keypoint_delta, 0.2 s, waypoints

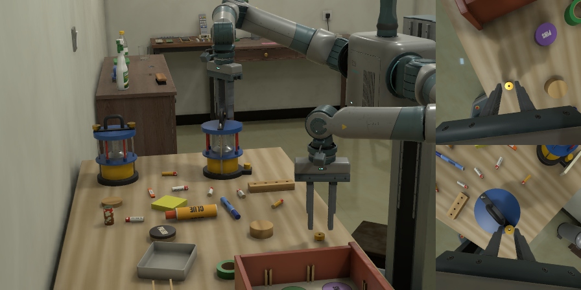R 11 501 1974, 0 100 0, -61 0 79, 32. L 234 640 1398, 0 100 0, -100 0 9, 36. Base. Camera 688, -1 30 96, 100 3 0

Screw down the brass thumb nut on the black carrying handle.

R495500504526500523475500476 L500500500 B500500500
